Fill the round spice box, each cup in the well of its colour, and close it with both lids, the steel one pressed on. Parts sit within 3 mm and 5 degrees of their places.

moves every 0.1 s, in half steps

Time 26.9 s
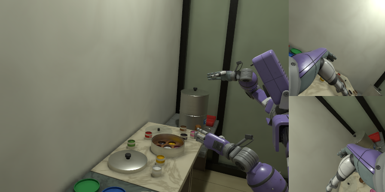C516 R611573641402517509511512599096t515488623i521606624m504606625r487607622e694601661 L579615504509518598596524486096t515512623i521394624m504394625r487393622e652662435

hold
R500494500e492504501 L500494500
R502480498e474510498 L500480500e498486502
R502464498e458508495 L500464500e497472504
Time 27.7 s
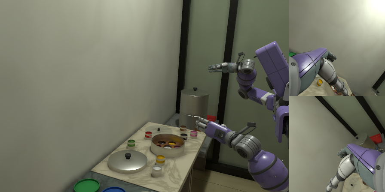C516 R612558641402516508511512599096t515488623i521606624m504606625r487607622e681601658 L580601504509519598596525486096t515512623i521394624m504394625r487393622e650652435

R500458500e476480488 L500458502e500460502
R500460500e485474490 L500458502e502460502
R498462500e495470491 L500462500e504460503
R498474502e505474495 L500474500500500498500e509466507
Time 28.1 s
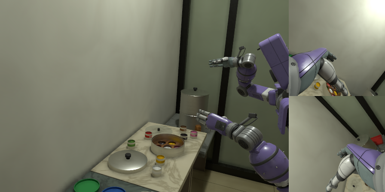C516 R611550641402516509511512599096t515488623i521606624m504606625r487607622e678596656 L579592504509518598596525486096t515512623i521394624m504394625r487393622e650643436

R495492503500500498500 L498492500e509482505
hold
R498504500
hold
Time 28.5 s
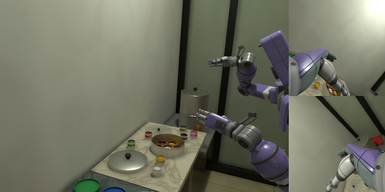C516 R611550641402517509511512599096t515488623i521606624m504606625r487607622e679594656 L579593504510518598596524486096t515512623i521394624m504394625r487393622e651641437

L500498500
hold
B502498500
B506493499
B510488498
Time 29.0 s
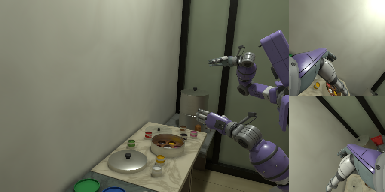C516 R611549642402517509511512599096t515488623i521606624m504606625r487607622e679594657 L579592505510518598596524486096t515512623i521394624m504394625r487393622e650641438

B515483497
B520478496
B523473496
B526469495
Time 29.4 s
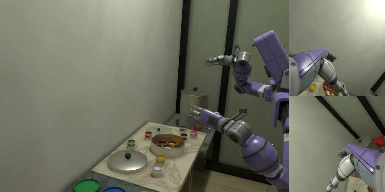C516 R607550654402517510512512599096t515488623i521606624m504606625r487607622e676594668 L574592517511518598596524485096t515512623i521394624m504394625r487393622e645641449

B528467495
B531465494
B533462494
B533462494
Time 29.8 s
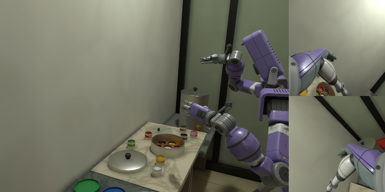C516 R602550674402517511514512598096t515488623i521606624m504606625r487607622e671594686 L567592538512518598596524484096t515512623i521394624m504394625r487393622e637641468

B533461493
B532462493
B532463494
B530466495
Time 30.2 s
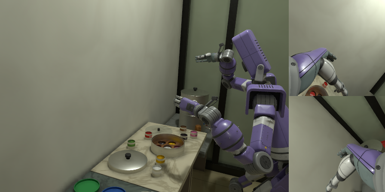C516 R598550696402517513515512598096t515488623i521606624m504606625r487607622e666594707 L560592560514518597595524482096t515512623i521394624m504394625r487393622e628641489

B528469495
B524473495
B521476496
B517480497
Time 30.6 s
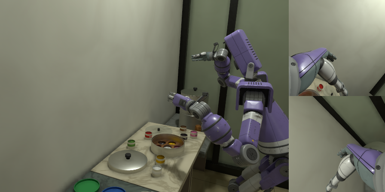C516 R594550712403517514517512598096t515488623i521606624m504606625r487607622e663594722 L554592577515518597595524480096t515512623i521394624m504394625r487393622e622641505

B512485498
B508491498
B504496499
hold
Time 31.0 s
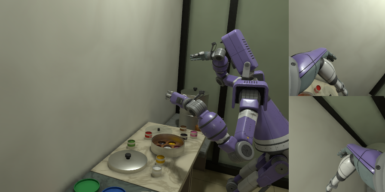C516 R593550718403517515517512598096t515488623i521606624m504606625r487607622e662594728 L552592583516518597595524480096t515512623i521394624m504394625r487393622e619641511

hold
hold
hold
hold
hold
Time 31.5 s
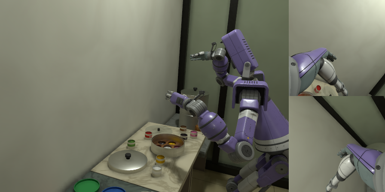C516 R593550718403517515517512598096t515488623i521606624m504606625r487607622e662594728 L552592583516518597595524480096t515512623i521394624m504394625r487393622e620641511

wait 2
Li498500500m500512501r500507501
Li496500500m500543488r500533498
Li495500500m501559464r502562474
Lm502545454r502556453
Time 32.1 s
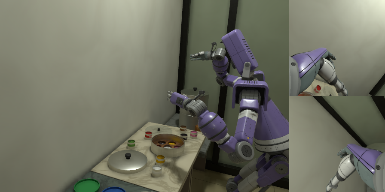C516 R593550718403517515517512598096t515488623i521606624m504606625r487607622e662594728 L552592583516518597595524480077t515512623i517395624m505446604r487443610e620641511

Li498500500m502521464r504532450
Lm501505484r502508471
Lm501502493
Lm500501495r500500495
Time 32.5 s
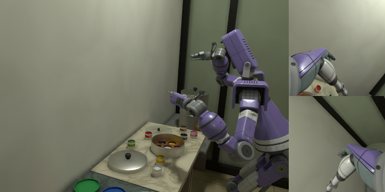C516 R593550718403517515517512598096t515488623i521606624m504606625r487607622e662594728 L552592583516518597595524480072t515512623i516395624m506456578r490460570e620641511

L500502500
L494512499493498505500
L484532498478496513500
L473556494462494522500
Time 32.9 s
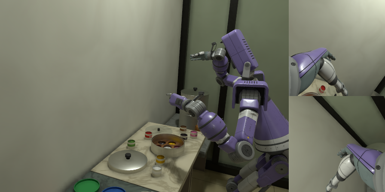C516 R593550718403517515517512598096t515488623i521606624m504606625r487607622e662594728 L550597582513529595594528479072t515512623i516395624m506457574r490460566e619640510

L464578484446494532500
L456598473433496540500
L452612458420500544500
L452620442410504543500e497472479
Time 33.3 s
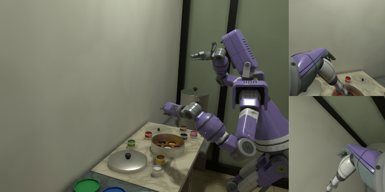C516 R593550718403517515517512598096t515488623i521606624m504606625r487607622e662594728 L540620575496573569584539463072t515512623i516395624m506457574r490460566e619635506

L455620426404512542500e495470479
L459610413405518538500e495468479
L466594408410522531500e495468481
L473574411418524522500e494472485
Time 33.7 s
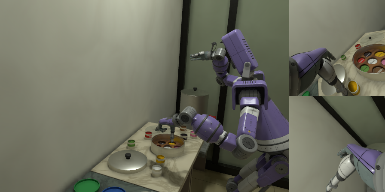C516 R593550718403517515517512598096t515488623i521606624m504606625r487607622e662594728 L531643554480597512568523430072t515512623i516395624m506457574r490460566e618629502

L480556420429522515500e494476487
L488538437446518510500e498480490
L492524458465512507500e499486492
L497510479483506503500e501494496
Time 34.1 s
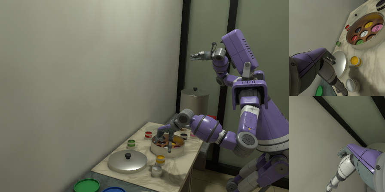C516 R593550718403517515517512598096t515488623i521606624m504606625r487607622e662594728 L528651541473594481558501419072t515512623i516395624m506457574r490460566e618625500

hold
hold
hold
L498502500
L493516491t500494501i499505501
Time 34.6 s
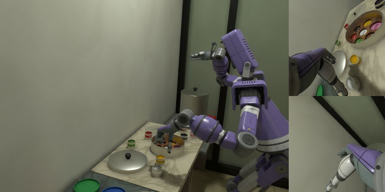C516 R593550718403517515517512598096t515488623i521606624m504606625r487607622e662594728 L528651541472594480558500419071t515512623i516395624m506457574r490460566e618625500

L489530482t500489501i499511501
L487538478t500488501i500511501
L488538476t500487500i500512500
L488538476t500497500i500502500
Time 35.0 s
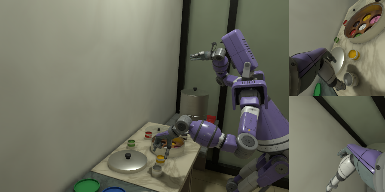C516 R593550718403517515517512598096t515488623i521606624m504606625r487607622e662594728 L526657537472594481558500419052t515499624i515407625m506457574r490460566e618627501

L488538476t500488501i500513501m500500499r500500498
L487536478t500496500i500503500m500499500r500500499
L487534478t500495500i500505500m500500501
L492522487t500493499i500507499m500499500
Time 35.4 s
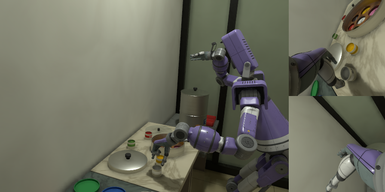C516 R593550718403517515517512598096t515488623i521606624m504606625r487607622e662594728 L523666531472594481558500419041t515491625i515415625m506456574r490460565e619629502

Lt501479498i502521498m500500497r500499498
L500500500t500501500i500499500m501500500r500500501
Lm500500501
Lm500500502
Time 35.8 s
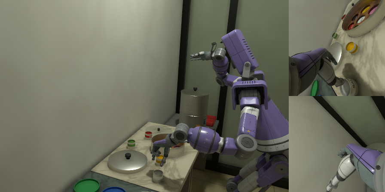C516 R593550718403517515517512598096t515488623i521606624m504606625r487607622e662594728 L523666531472594481558500419037t515488625i515417625m506456574r490460566e619629502

hold
hold
L502500484
L504500464
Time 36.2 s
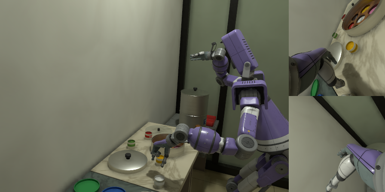C516 R593550718403517515517512598096t515488623i521606624m504606625r487607622e662594728 L523666529472594481558500419041t515491625i515415625m506456574r490460566e619629502

L504500450
L502500446
L502500450
L503500456
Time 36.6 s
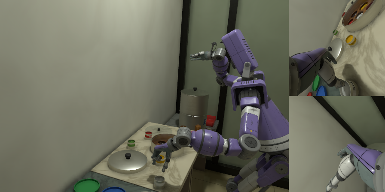C516 R593550718403517515517512598096t515488623i521606624m504606625r487607622e662594728 L524666519472594481558500419041t515491625i515415625m506456574r490460566e621628501

L502500474
L502500490
hold
hold
L501500482
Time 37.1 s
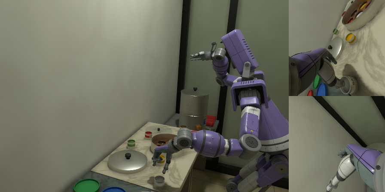C516 R593550718403517515517512598096t515488623i521606624m504606625r487607622e662594728 L524666516472594481558500419041t515491625i515415625m506456574r490460566e621628500

L504500464
L505500456
L502500460498500502500
L500500474
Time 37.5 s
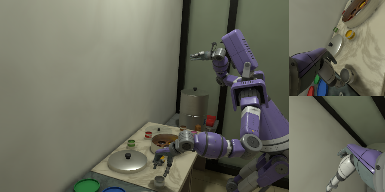C516 R593550718403517515517512598096t515488623i521606624m504606625r487607622e662594728 L525666509472594481558500419041t515491625i515415625m506456574r490460566e622627500

hold
hold
hold
L500516500
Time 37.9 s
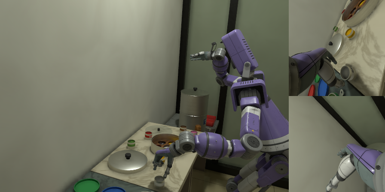C516 R593550718403517515517512598096t515488623i521606624m504606625r487607622e662594728 L524666507472594480558500419041t515491625i515415625m506456574r490460566e622627499

L500530500
L500538500
L500536500
L502532500
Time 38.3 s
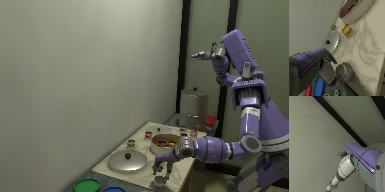C516 R593550718403517515517512598096t515488623i521606624m504606625r487607622e662594728 L524673507472594480558500419041t515491625i515415625m506456574r490460566e622630501

L502526500
L500516500
hold
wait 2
Lt500494500i500505500
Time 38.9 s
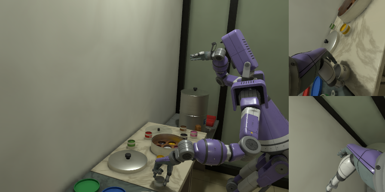C516 R593550718403517515517512598096t515488623i521606624m504606625r487607622e662594728 L525677507472594480558500419041t515491624i515415625m506456574r490460566e623631502

hold
Li500505500
Lt500496500i500505500
Li500505500
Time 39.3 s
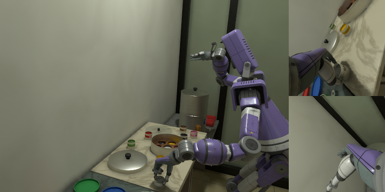C516 R593550718403517515517512598096t515488623i521606624m504606625r487607622e662594728 L525677507472594480558500419031t515485625i515422625m506456574r490460566e623631502

Lt500497500i500505500
Lt500499500i500502500
Lt501492499i501508499m500500498r500500498
Lt501485497i502514497m500500497r500500497
Lt501483497i502517497m500500497
L503492507t501482497i502518497m500500497r500500497
